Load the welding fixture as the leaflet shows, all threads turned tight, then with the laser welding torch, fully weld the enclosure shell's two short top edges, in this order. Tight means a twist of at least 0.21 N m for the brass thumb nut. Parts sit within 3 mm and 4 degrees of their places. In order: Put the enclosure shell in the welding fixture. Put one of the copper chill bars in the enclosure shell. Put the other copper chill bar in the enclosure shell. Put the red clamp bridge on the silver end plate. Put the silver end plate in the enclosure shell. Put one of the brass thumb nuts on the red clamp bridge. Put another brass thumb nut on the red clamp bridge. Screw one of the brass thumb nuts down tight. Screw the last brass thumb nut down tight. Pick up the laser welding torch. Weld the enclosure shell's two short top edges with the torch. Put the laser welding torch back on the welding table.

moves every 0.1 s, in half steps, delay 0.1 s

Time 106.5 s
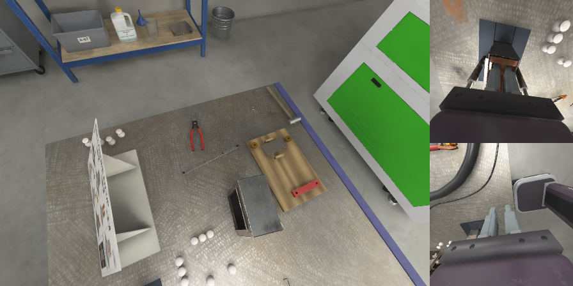C563 R442639103501600500407501463019e429512101 L463659186500600502593499537012e414551184

L498494500
hold
hold
hold
L498498500500500500510
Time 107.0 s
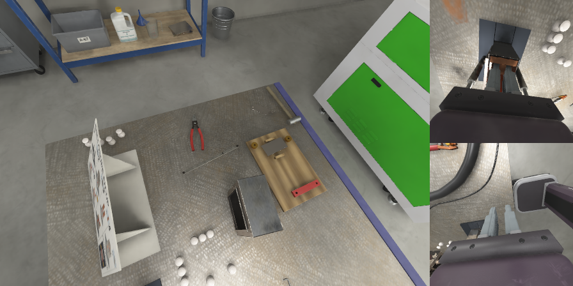C563 R442639103501600500407501463019e429512101 L463659186500600502593499537012e414551184

L498498500500500500507
R500496500500498500522
R504492498500496500500 L496494502
R512484495500492500500 L498488502
R529468490500484500500 L498468502
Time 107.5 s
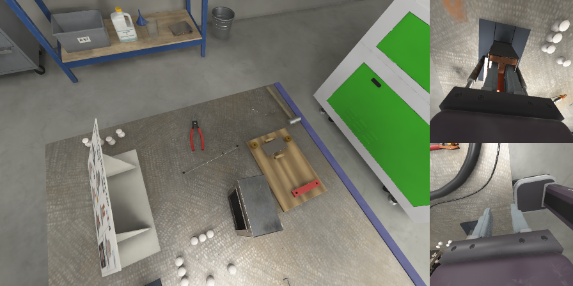C563 R444637103500600500408500461041e429511100 L463657186500600502593499537019e414550184

R545452485500478500500 L496448500
R559438480500470500500 L490434503500496500500
R568430476500464500500 L479432509500490500540
R574426475500462500500 L459444519500478500540
R576426475498462500500 L438460530500464502540
